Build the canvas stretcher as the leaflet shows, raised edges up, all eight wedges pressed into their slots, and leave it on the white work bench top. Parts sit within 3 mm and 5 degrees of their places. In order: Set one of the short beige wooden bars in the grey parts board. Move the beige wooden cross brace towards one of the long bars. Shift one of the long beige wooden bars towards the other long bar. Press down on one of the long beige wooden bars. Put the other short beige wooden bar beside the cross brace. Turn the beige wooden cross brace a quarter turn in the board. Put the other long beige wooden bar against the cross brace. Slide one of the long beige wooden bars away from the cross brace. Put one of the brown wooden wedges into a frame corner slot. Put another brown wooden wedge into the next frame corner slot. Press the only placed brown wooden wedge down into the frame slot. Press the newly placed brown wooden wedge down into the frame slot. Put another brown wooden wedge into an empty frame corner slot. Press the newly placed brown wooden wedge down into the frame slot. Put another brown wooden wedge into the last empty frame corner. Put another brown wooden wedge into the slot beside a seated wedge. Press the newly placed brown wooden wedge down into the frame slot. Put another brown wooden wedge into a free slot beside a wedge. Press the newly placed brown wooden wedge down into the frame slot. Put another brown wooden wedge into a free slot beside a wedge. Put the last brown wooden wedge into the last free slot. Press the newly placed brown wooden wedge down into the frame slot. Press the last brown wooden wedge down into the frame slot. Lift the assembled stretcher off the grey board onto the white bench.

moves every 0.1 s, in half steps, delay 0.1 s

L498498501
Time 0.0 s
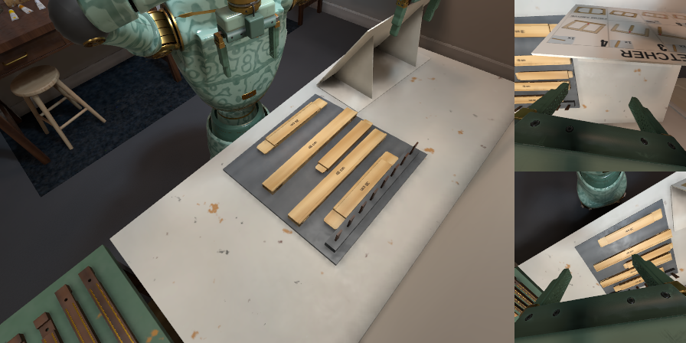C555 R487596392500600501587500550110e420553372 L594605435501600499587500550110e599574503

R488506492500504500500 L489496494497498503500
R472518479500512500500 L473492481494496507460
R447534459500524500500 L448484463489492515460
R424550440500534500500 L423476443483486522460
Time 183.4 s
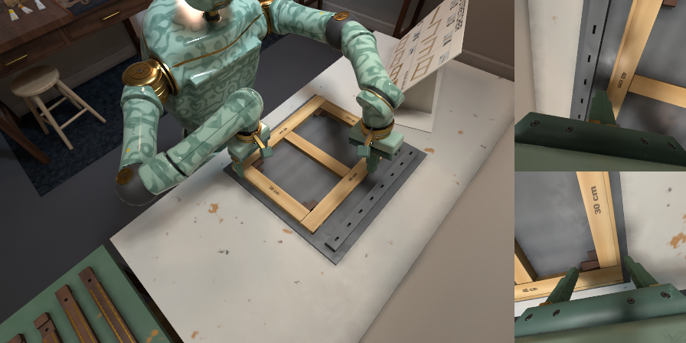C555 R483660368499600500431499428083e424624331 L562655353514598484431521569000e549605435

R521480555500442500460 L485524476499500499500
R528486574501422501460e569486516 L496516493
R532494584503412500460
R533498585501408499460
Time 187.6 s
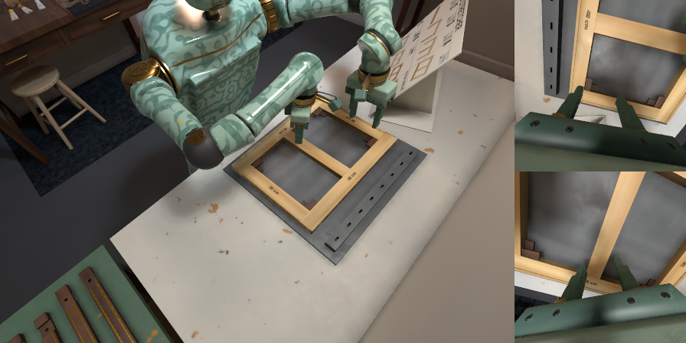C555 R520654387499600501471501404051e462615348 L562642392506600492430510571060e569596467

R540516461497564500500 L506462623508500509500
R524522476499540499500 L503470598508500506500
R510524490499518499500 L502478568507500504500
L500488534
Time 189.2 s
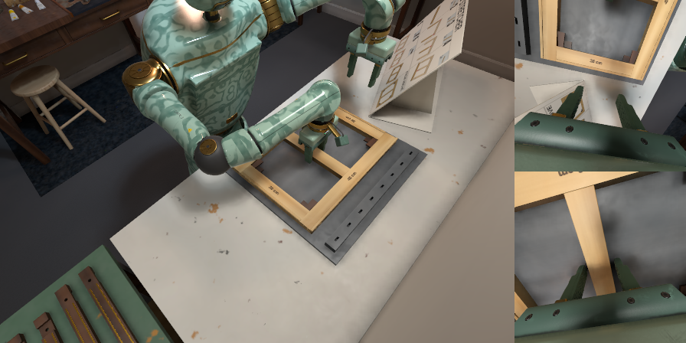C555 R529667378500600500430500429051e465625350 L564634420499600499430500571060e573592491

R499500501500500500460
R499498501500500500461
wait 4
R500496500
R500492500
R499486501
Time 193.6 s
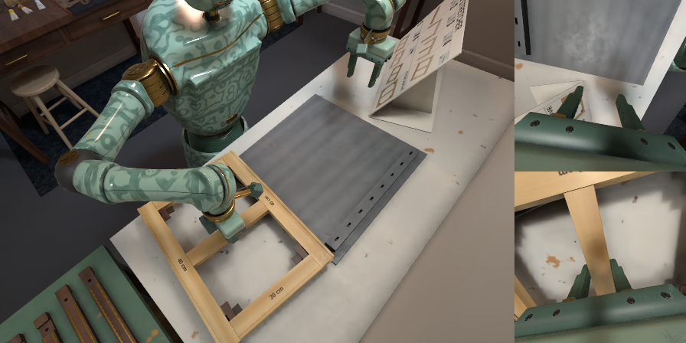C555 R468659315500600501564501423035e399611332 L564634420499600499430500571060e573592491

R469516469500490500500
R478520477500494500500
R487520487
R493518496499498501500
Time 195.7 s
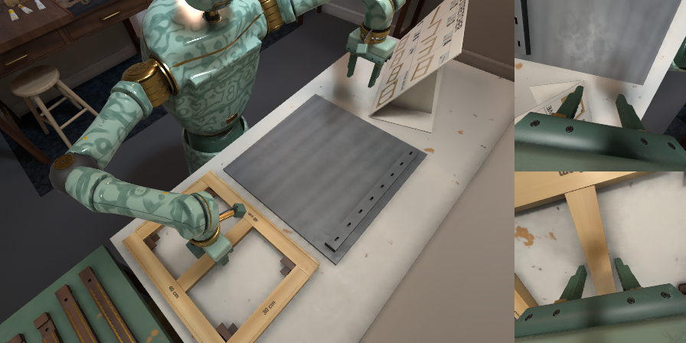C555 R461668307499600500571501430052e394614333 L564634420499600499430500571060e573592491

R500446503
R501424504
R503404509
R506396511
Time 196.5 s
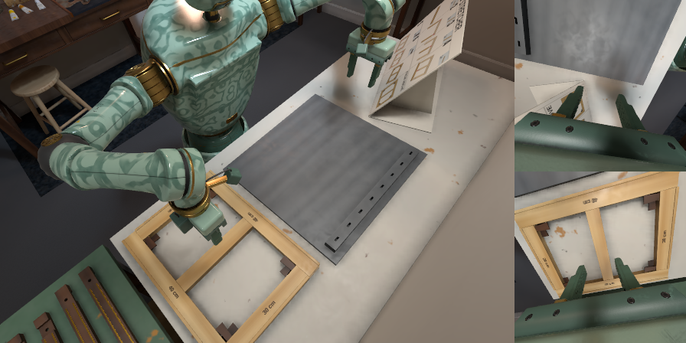C555 R462636310500600500572500430052e398600334 L564634420499600499430500571060e573592491

R501462504
R500484503
hold
hold
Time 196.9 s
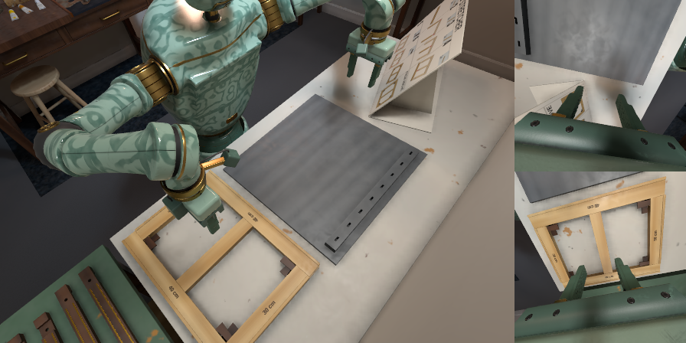C555 R462626311500600500572501430052e400594335 L564634420499600499430500571060e573592491

R500500500500502500500
hold
hold
R499498501
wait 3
B499494500
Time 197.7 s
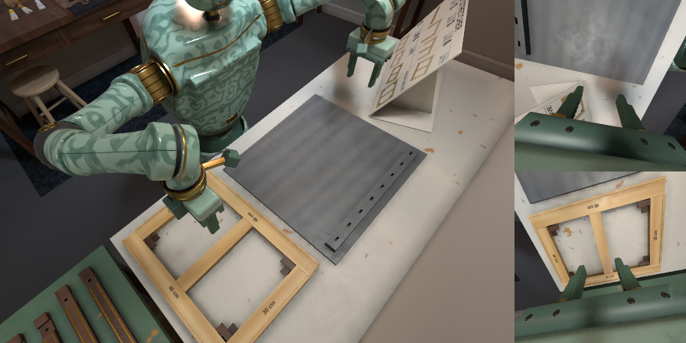C555 R462626311499600501571501430052e400594335 L564634420499600499430500571060e573592491

B497484500
B495472501
B493462500
B491453500
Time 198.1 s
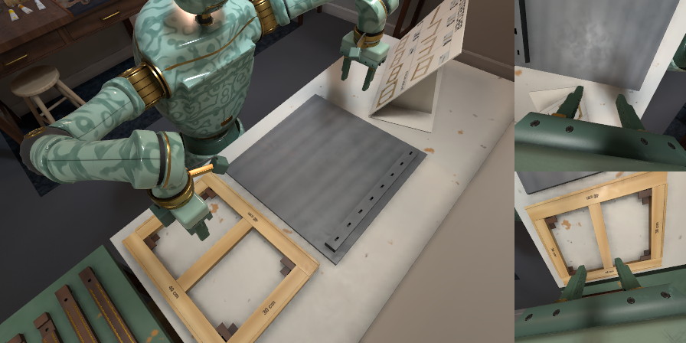C555 R456626306499600500571501430052e395594332 L558634416499600499430500571060e568592488

B490448501
B490446501
B490446501
B490448501
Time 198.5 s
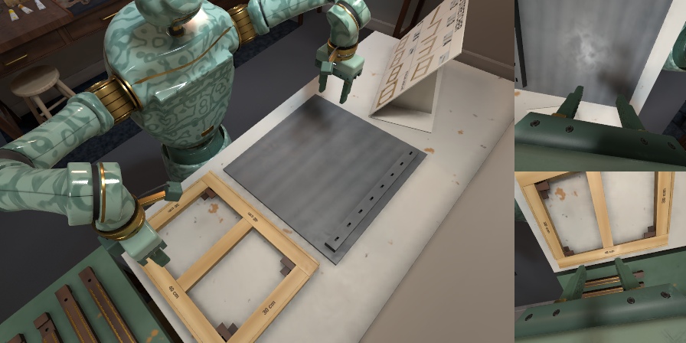C555 R438626294499600500571501430052e378594320 L540634403499600499430500571060e550592476

B491454500
B493462500
B495473500
B497485500
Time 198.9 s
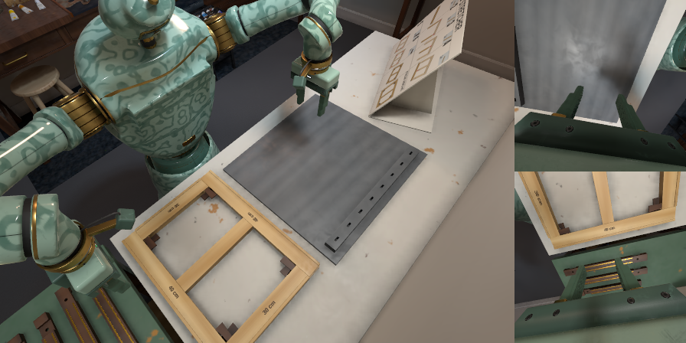C555 R423627283500600501571501430052e362594309 L524634393500600499430500571060e534592465

hold
hold
hold
hold
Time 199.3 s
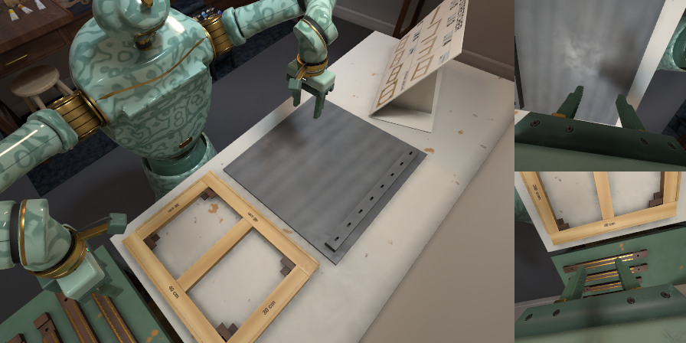C555 R421626282499600500571501430052e358594307 L523634392499600499430500571060e531592463

hold
hold
L523500503504502493460
L549500508511504486460
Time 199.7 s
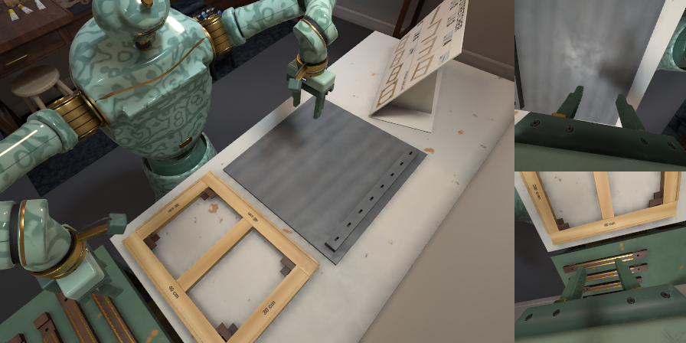C555 R421626282499600500571501430052e358594307 L523634392500600499430500571060e531592463

L586500511520506475460
L616500516529508466473
L631500517534508461500
L637498517534510458500
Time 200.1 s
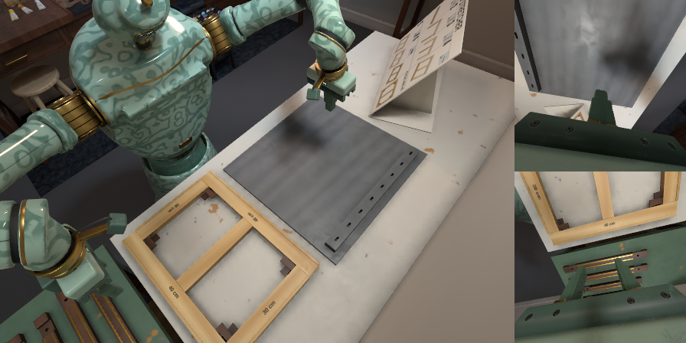C555 R421626282499600500571501430052e358594307 L543635394518597515434501575000e529587459

L637496517536510459500
L634494517534510461500
L634494517536508459500
L629494514536508462500
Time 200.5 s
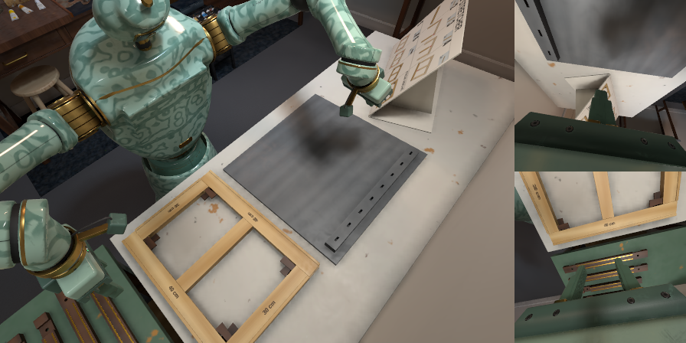C555 R421626282499600500571501430052e358594307 L571635397545582535439500579000e525584448

L600494511529506469500
L568494507520506478500
L534494503510504487500
L513496502
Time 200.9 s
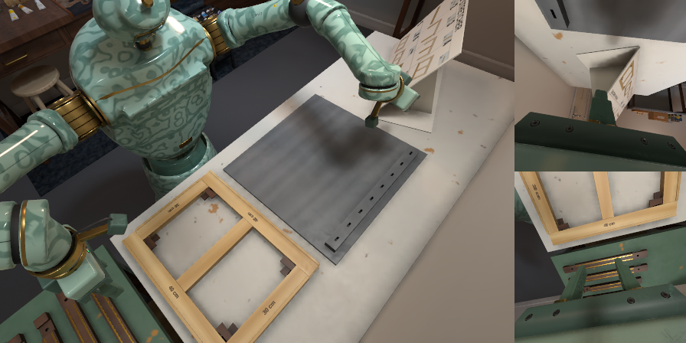C555 R421626282499600500571501430052e358594307 L589634399560565547441496581000e524588437

hold
hold
L499500501
hold
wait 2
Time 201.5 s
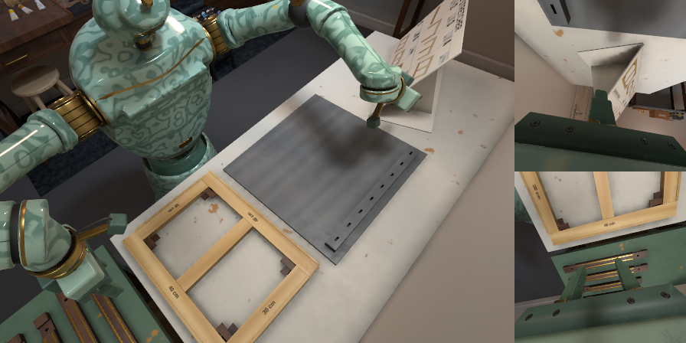C555 R421626282499600501571501430052e358594307 L590634399561564547441496581000e524589437

hold
hold
hold
L497500500
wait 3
L514508500
L531520498
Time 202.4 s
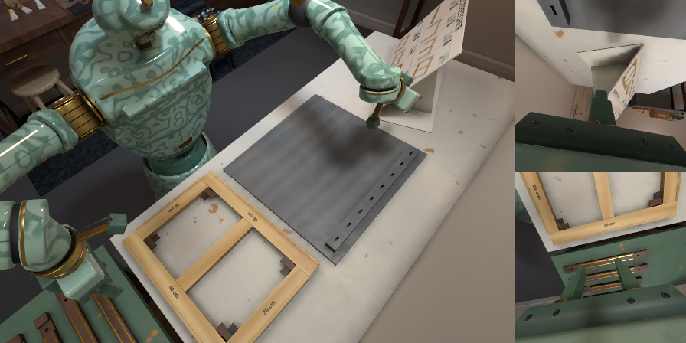C555 R421626282499600501571501430052e358594307 L590634399561564547441496581000e524589436

L548532498
L555534502
L548524518
L534510532
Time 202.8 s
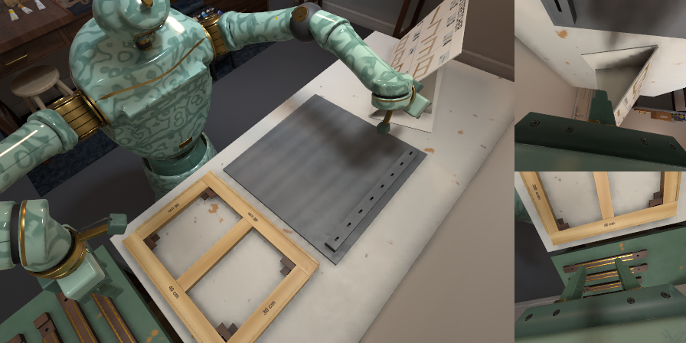C555 R421627282499600500571501430052e358594307 L599640398560564547441496581000e524597431

L521500541
L514498543
L495500538
L476500535
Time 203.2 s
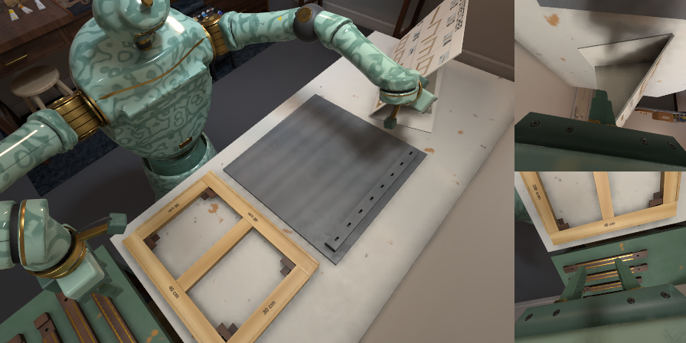C555 R421626282499600500571501430052e358594307 L604641405561564547441496581000e527598436

L459498532501502501500
L450498532503504506500e506472558
L446498533503504509500
L446500533503504509500
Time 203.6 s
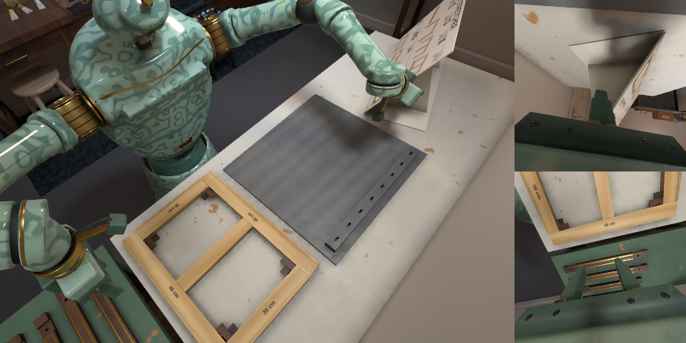C555 R421626282499600501571501430052e358594307 L597642412561564546443495582000e529592448

L446498533503504509500
L446498533504504510500
L447498535504504510500
L447500538504502510500
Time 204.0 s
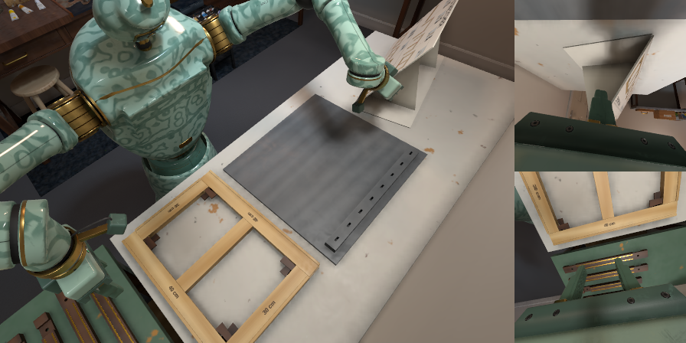C555 R421626282499600501571501430052e359594307 L586641419559567545447490584000e529586459

L450500540504502510500
L451500542506504509500e498498549
L453500540506504509500e501508552
L453498540504504510500
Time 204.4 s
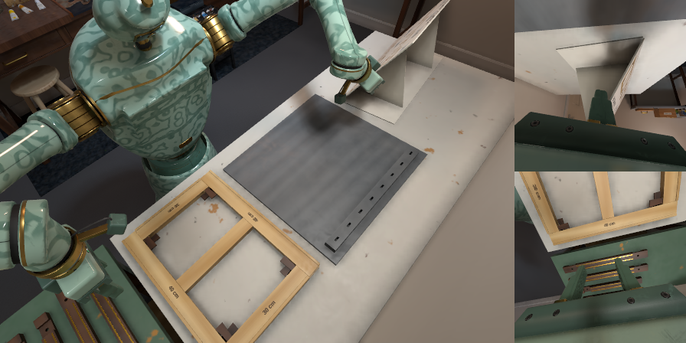C555 R421626282499600501571501430052e358594307 L576642426557569545451485586000e528584469

L454498542506504509500e495504549
L454498545504504507500e494506551
L456500546504504507500e491504548
L457500548506504509500e491506548
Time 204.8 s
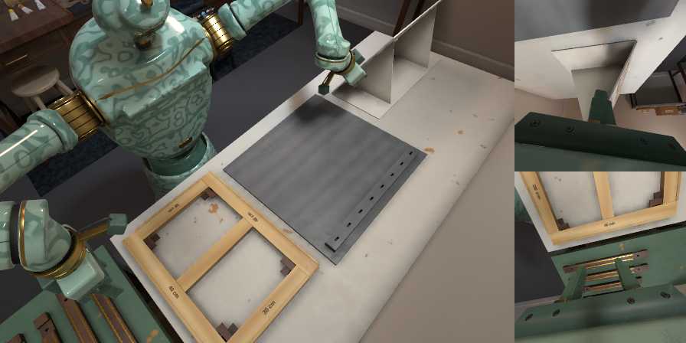C555 R421626282499600501571501430052e358594307 L567641435555570545455480587000e527585480

L460498548506504509500e491512548
L461498546506504509500e489510547
L470500535506504506500
L480498517504502504500
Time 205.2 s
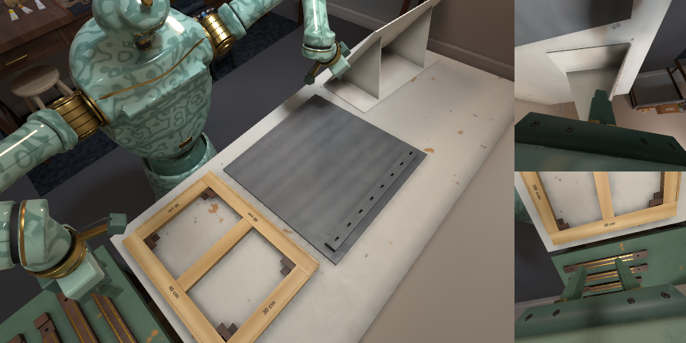C555 R421626282499600501571501430052e358594307 L558642445553572545460474588000e525587491

L486494491500500506500
L486488469496498510500
L479482456491494511500
L470478452490494513500
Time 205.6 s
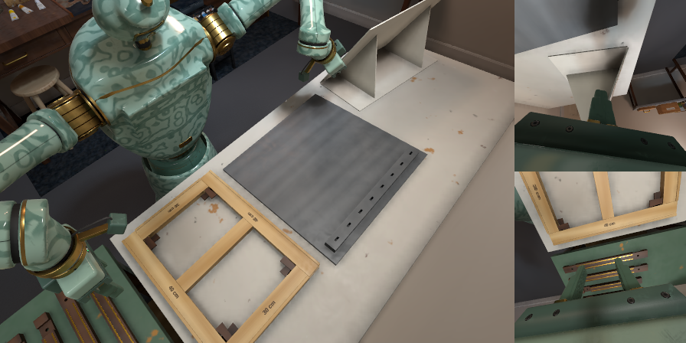C555 R421626282499600500571501430052e358594307 L555640444550574545462473588000e524586490

L468478444484492515500
L471478436477490517500
L476480423470488521500
L479480412464486524540
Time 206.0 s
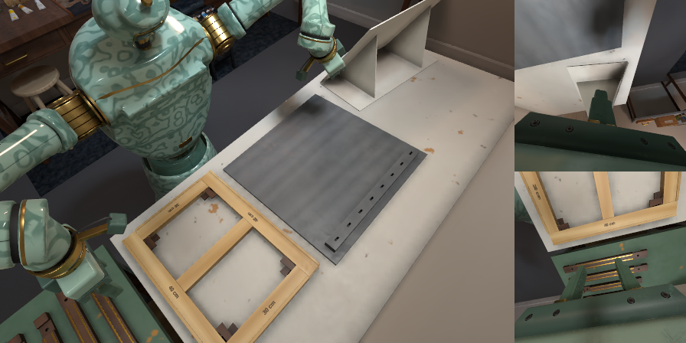C555 R421626282499600500571501430052e358594307 L549636432540583539459478589000e526584483

L481480404463482525540
L481480401461480526540
L481478401463482528520
L481478406466482528500
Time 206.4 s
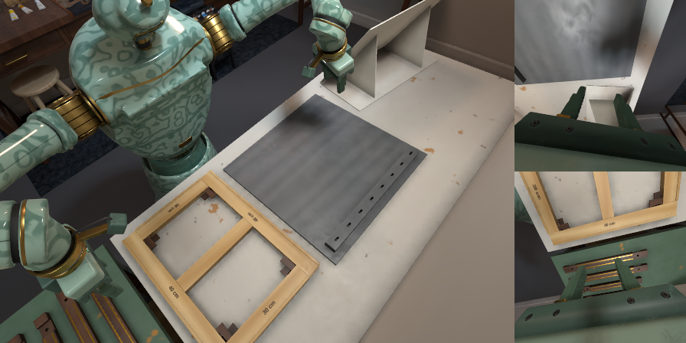C555 R421626282499600500571501430052e358594307 L544632413520596520451492587052e528586474

L485482425471484522500
L489486443479488518500
L496492470487494510500
L499496490
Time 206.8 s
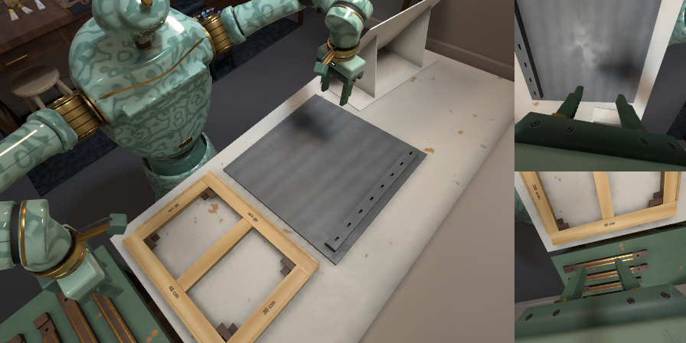C555 R421626282499600500571501430052e358594307 L541628397501600502443499582060e530589465

hold
hold
hold
L499500501
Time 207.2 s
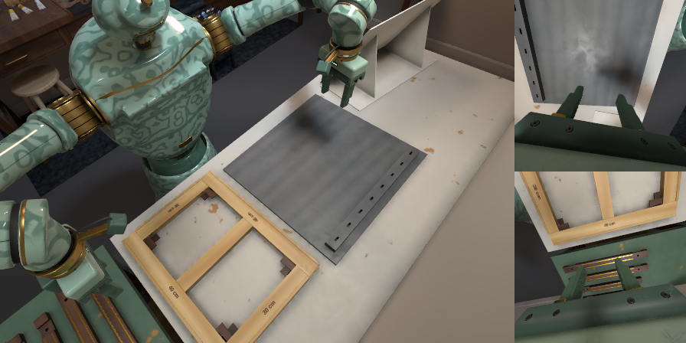C555 R421626282499600500571501430052e358594307 L541628396500600500442500582060e530590465

hold
hold
hold
hold
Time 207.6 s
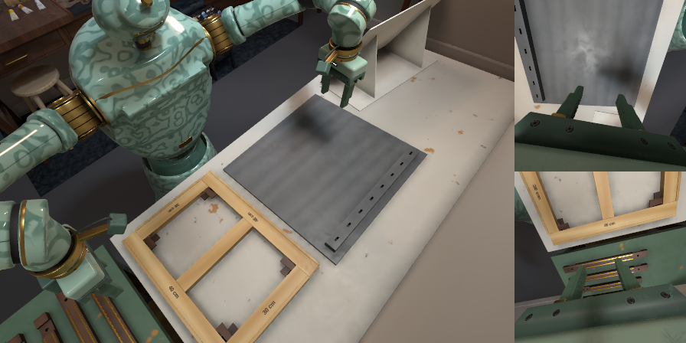C555 R421626282499600501571501430052e358594307 L541628396500600500442500582060e530590465

hold
hold
hold
hold
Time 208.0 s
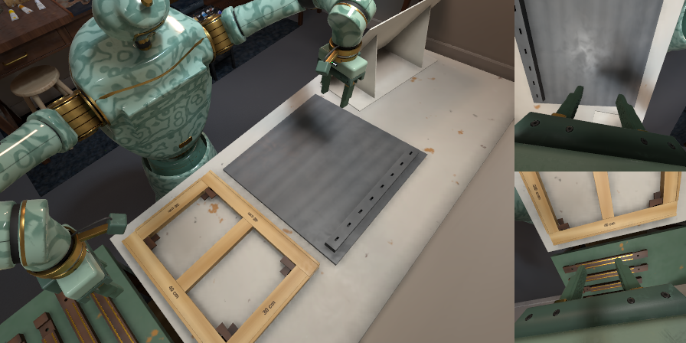C555 R421626282499600501571501430052e358594307 L541628396500600500442500582060e530590465

done
